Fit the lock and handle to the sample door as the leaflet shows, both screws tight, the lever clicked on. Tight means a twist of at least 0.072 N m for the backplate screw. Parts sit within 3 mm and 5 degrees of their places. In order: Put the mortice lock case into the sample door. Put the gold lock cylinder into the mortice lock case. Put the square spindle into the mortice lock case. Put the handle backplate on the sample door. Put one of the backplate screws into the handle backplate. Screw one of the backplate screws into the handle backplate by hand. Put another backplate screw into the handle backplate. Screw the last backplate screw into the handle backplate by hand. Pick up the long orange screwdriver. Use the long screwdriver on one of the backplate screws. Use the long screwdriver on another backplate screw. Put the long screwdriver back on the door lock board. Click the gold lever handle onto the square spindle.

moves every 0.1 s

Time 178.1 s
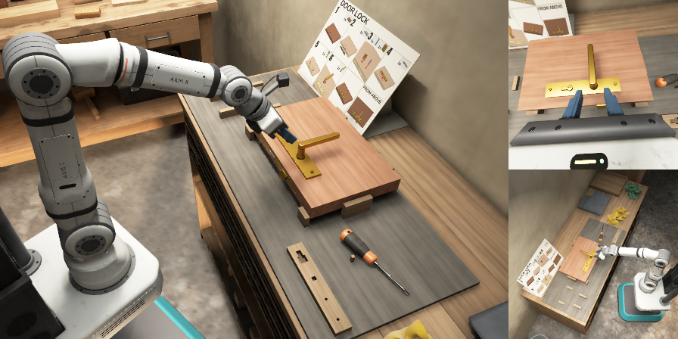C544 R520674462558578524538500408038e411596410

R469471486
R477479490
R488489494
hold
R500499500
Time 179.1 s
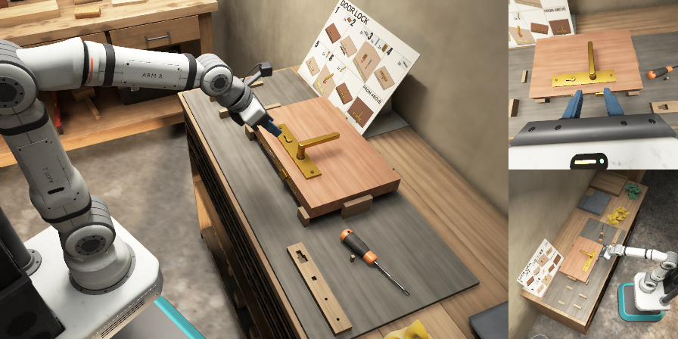C544 R512666458557578524538500408038e398596404

hold
hold
hold
hold
hold
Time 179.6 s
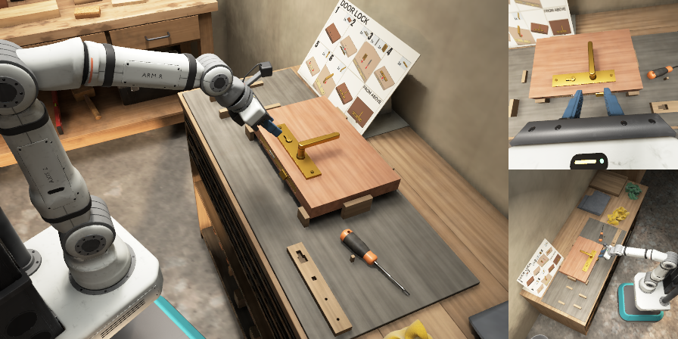C544 R512666458557578524538500408038e398596404

done
